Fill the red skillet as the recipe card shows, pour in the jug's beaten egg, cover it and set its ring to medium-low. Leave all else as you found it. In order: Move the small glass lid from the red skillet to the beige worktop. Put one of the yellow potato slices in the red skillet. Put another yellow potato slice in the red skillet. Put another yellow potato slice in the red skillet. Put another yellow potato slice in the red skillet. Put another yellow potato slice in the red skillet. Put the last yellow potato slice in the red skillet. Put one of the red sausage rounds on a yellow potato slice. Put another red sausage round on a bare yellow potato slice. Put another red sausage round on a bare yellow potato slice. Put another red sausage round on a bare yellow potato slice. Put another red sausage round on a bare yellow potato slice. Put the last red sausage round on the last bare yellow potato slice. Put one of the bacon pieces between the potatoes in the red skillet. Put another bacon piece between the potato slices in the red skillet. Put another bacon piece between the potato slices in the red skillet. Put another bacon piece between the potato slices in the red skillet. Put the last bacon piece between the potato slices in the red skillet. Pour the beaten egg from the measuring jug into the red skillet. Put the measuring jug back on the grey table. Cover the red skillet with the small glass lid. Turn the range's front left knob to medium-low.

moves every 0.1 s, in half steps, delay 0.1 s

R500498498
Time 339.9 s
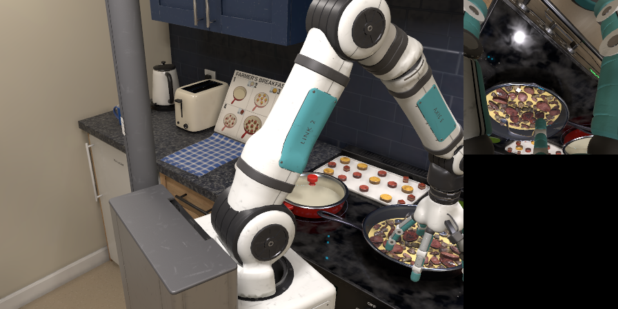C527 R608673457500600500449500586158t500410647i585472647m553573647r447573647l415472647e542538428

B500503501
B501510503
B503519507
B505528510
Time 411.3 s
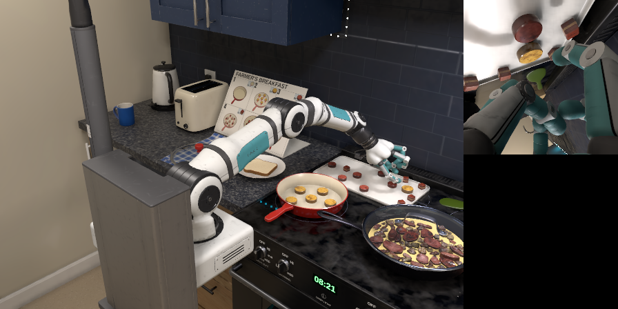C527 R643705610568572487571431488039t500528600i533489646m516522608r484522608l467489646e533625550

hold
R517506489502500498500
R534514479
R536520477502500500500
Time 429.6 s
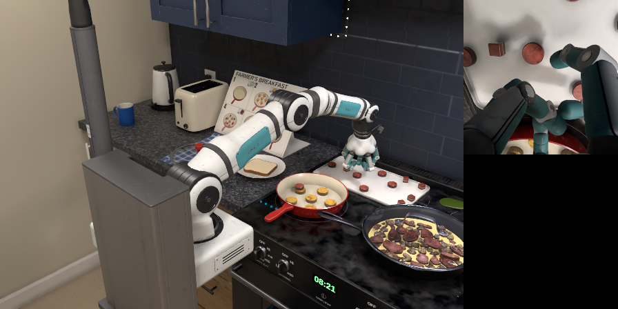C527 R615707628509596525467527409039t500528600i529491646m516522608r484522608l471491647e535622545

hold
R498498498502500500500
hold
hold
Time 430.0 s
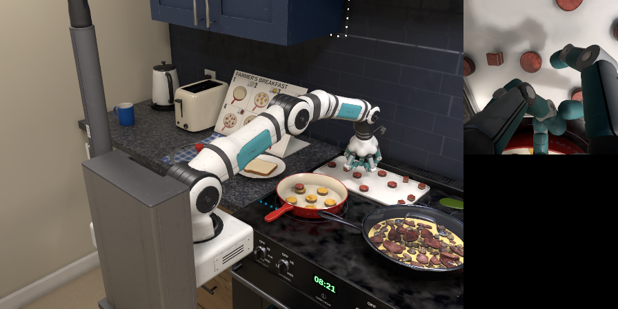C527 R615707628510596526467528410039t500528600i529491646m516522608r484522608l471491647e535621545

hold
hold
R493512507
R489528517
R489534515
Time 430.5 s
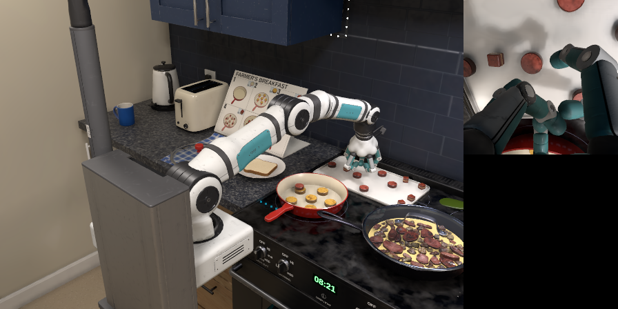C527 R614709629510596526467528410039t500528600i529491646m516522608r484522608l471491647e535624547

R493530509
R496524502
R498520498
R500510496
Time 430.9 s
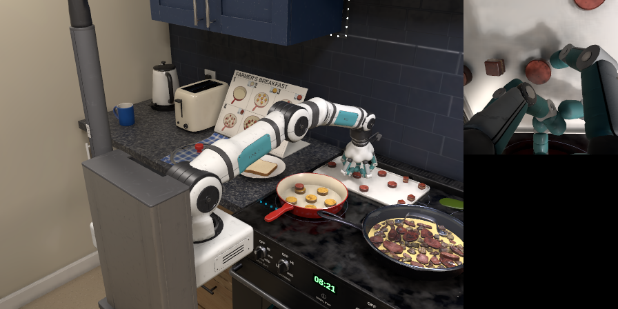C527 R613716632510596526467527410039t500528600i529491646m516522608r484522608l471491647e535629548

hold
hold
hold
Ri492503500l508502500
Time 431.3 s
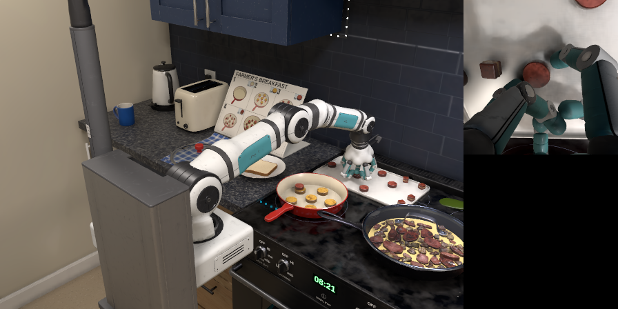C527 R613717631510596526467528410039t500528600i529491646m516522608r484522608l471491647e535629548

hold
hold
Ri497501500
Ri496500500l504501499
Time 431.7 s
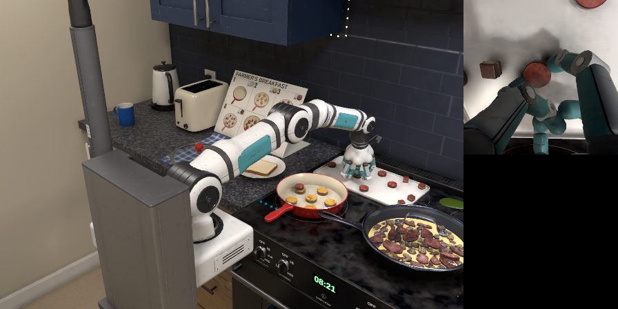C527 R613717632510596526467528410039t500528600i523493647m516522608r484522608l477492647e535629548

Ri495500499l505502498
Ri494501498l507503498
Ri493501497l508503497
Ri492501496l508502496
Rl509501496
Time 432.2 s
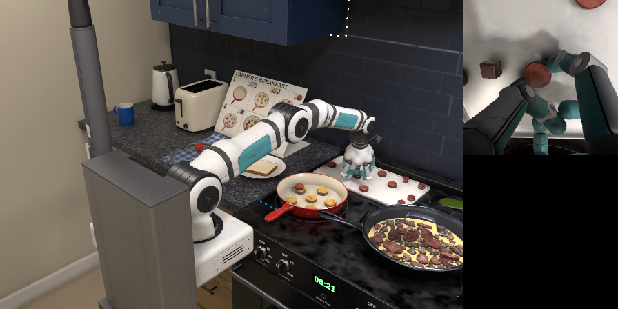C527 R613717632510596526467528410039t500528600i522493647m516522608r484522608l478494647e535629548

hold
hold
R500464498
R498430496500502500500
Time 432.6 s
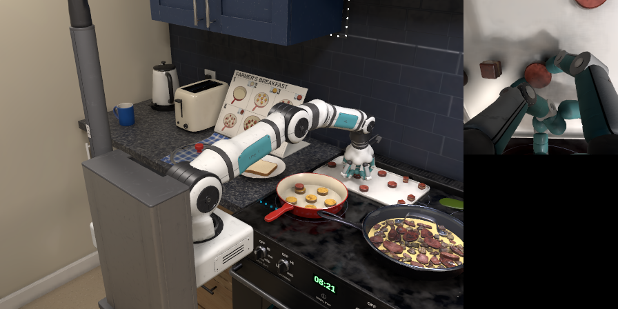C527 R613717631509596526467527410039t500528600i522493647m516522608r484522608l478494647e535627548

R485412485500504500500
R470420474500504502500
R455446464500506500500
R444478453498506500500
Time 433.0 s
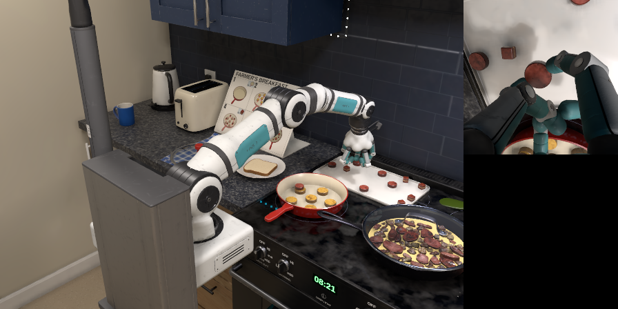C527 R609699628510596526464528411039t500528600i522493647m516522608r484522608l478494647e530608543

R435492447498506500500
R429496440500506502500
R422498434500506502500
R418498433500508500500
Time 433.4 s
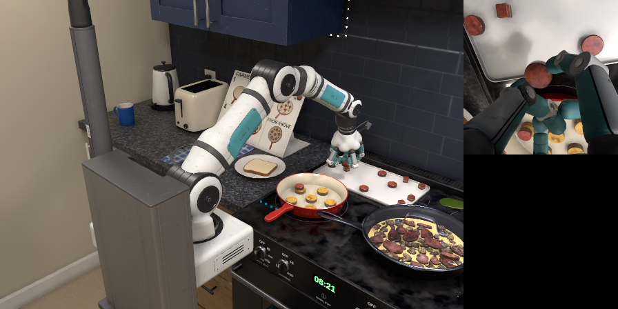C527 R596698618512596525460528413039t500528600i522493647m516522608r484522608l478494647e523593538

R416498433498508500500
R418498433498508502500
R422500434498506502500
R427502438498506502500
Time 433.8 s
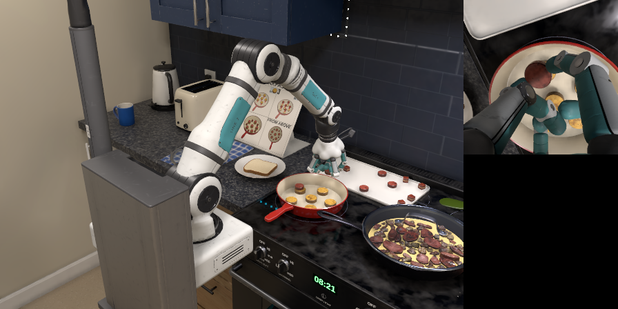C527 R576698602513596525455528415039t500528600i522493647m516522608r484522608l478494647e509575526

R435510447
R453526462500502500500
R472532476500502500500
R489518487
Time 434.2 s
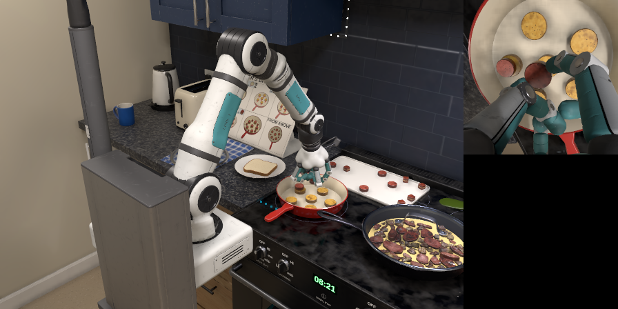C527 R563702592514596524452528417039t500528600i522493647m516522608r484522608l478494647e504571523

hold
hold
hold
R502514498
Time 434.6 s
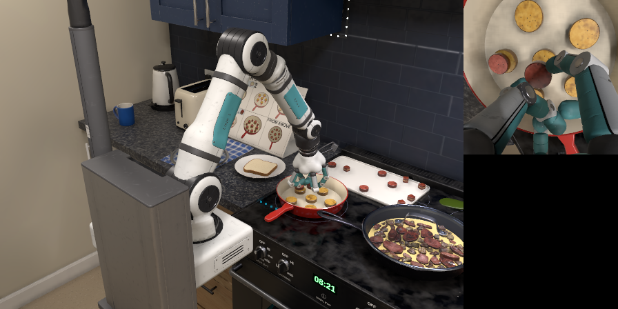C527 R562704591514596524452528417039t500528600i522493647m516522608r484522608l478494647e504571523

R502532498
R500534498
R500528496
R500522496
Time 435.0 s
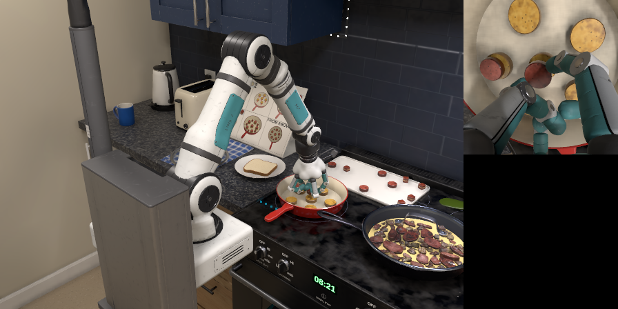C527 R563710591514596524452527417039t500528600i522493647m516522608r484522608l478494647e507574526

R500518496500502500500
R500510498
hold
hold
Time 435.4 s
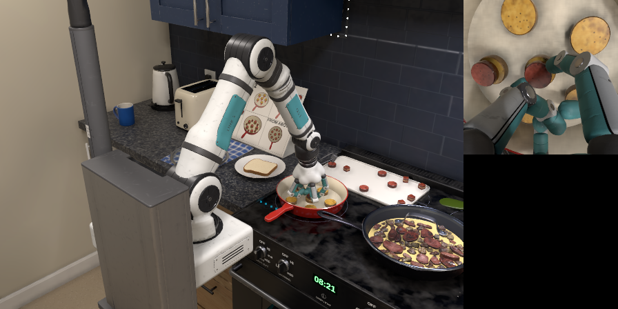C527 R563714591514596523451527417039t500528600i522493647m516522608r484522608l478494647e509576528

hold
Ri508497500l493498499
Ri507498499
Ri507498499l493498499
Ri505498500l493497500
Ri502499501l497498501
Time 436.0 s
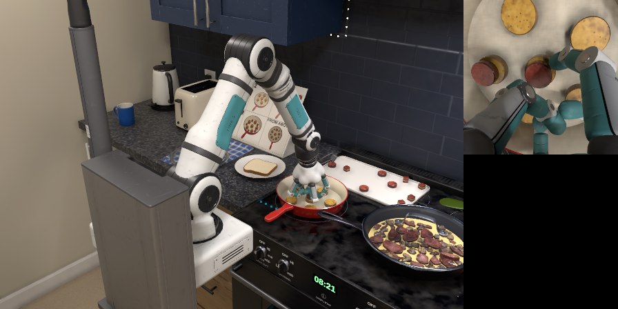C527 R563714591514596523451527417039t500528600i528491646m516522608r484522608l473493646e509576528

Ri500500501l499499501
Rl501500501
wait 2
R502468498
R506438499500500502500
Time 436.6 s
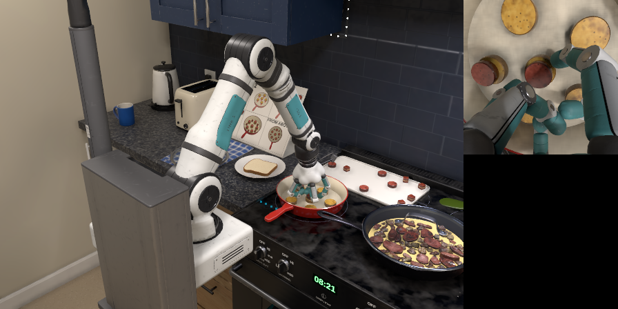C527 R563713591514596523451527417039t500528600i529491647m516522608r484522608l470491647e508575526

R531432505498500502500
R559446513492500505500
R580470521489500507500
R590492525489500507500
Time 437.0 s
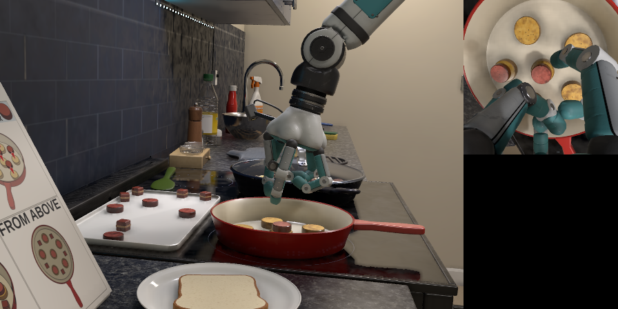C508 R520547483476597497597524509039t500528600i529491647m516522608r484522608l471491647e611419474

R425500562501498487500
R425500562501498487500l500499500
R427500559501500487500
R431504556503500488500
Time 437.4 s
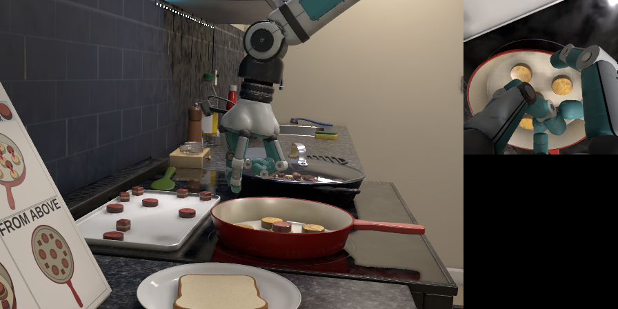C508 R503546497487599498599513510039t500528600i529491647m516522608r484522608l471491647e597432480

R436512552502500489500
R442518546501500491500
R450520540501500494500
R458522535503500495500
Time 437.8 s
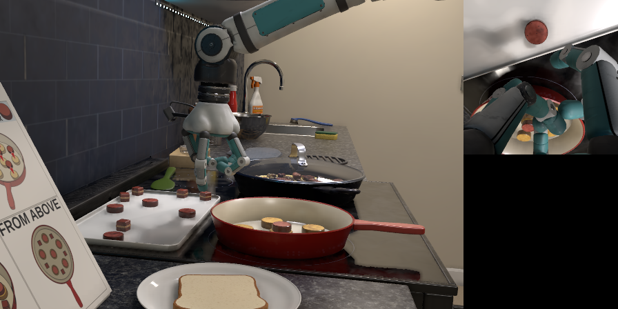C508 R488549508497600498599503510039t500528600i529491647m516522608r484522608l471490647e584453485

R474516524502500497500
R489506510
R499498502
hold
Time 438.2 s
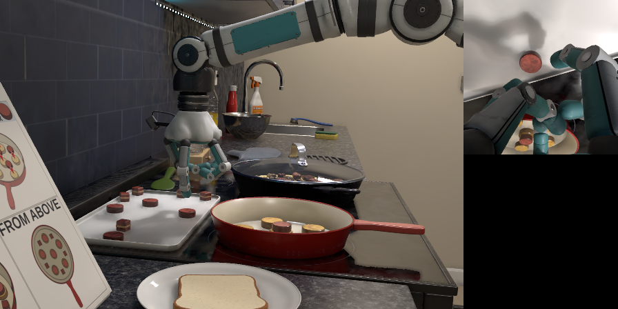C508 R482553513500600499599500510039t500528600i529491647m516522608r484522608l471490647e579469488

hold
hold
hold
hold
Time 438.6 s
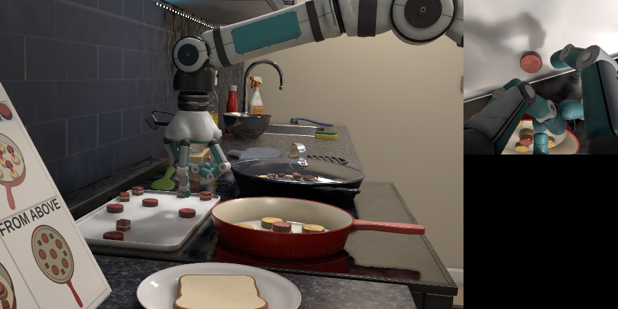C508 R482553513500600500599500510039t500528600i529491647m516522608r484522608l471490647e579469488

R503498499
hold
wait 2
R504512493
R507528485
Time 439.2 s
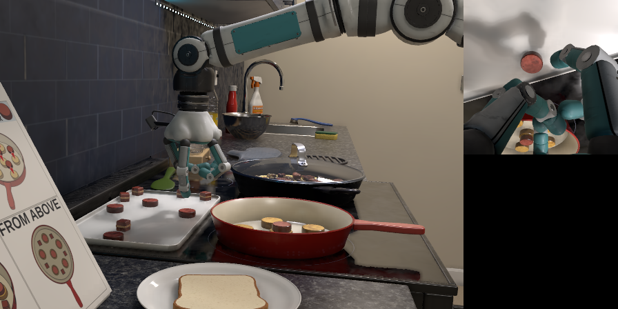C508 R482554512500600500599500510039t500528600i529491647m516522608r484522608l471490647e579469488

R507532485
R504530493
R503526499
R503520499
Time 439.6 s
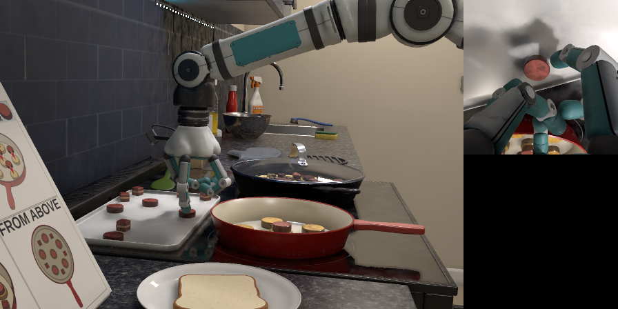C508 R482561510500600500599500510039t500528600i529491647m516522608r484522608l471490647e578471487

R503508499
hold
hold
hold
hold
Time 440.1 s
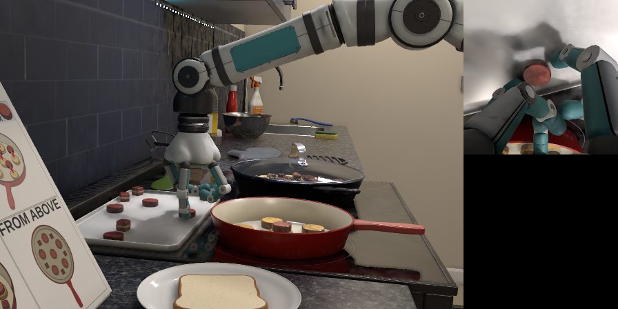C508 R482563510500600500599500510039t500528600i529491647m516522608r484522608l471490647e578471487

Ri492502500l508503500
hold
hold
hold
Ri496501499l504501499
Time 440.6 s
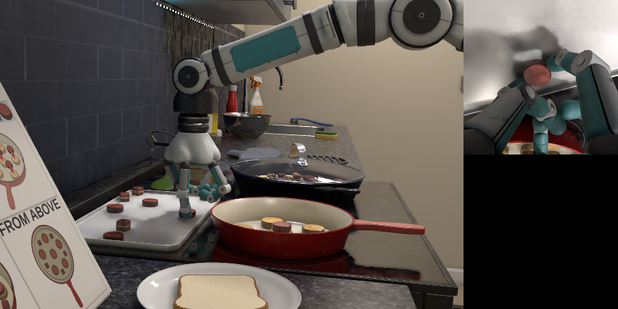C508 R482563510500600500599500510039t500528600i523492647m516522608r484522608l477493647e578471487

Ri494502498l506501498
Ri493502497l507501497
Ri492502497l508501497
Ri491502496l509500496
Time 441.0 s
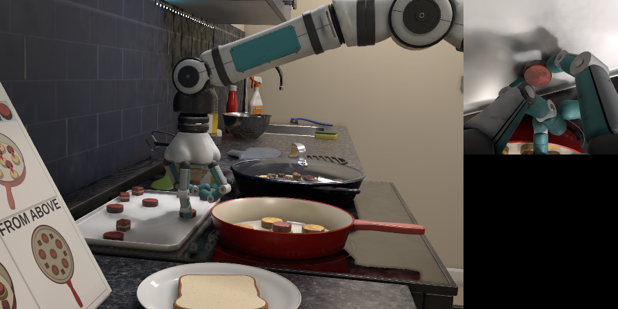C508 R482563510500600500599500510039t500528600i522493647m516522608r484522608l478493647e578471487

Ri490501496l509500496
hold
hold
R503466502502502501500
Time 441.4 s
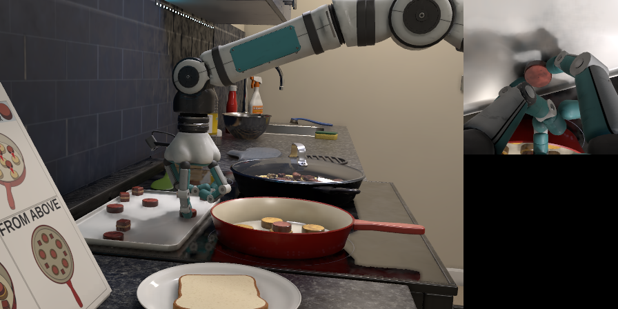C508 R482563510500600500599500510039t500528600i522494647m516522608r484522608l478493647e578471487

R504432500
R518414494
R533420487
R553446478
